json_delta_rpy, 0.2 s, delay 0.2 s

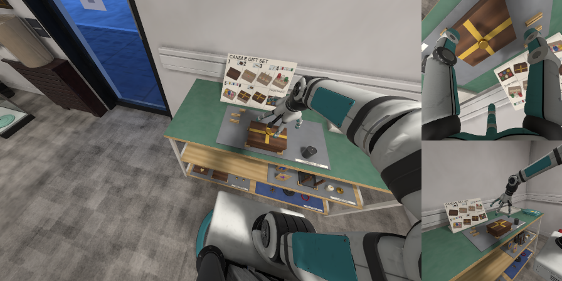R 523 30 227, 46 1 -89, 89 3 46, 158, tips 0 -90 147, 86 -28 147, 53 73 147, -53 73 147, -86 -28 147. Base. Camera 9 206 697, 54 15 -83, 27 -96 0

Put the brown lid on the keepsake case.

{"done": true}
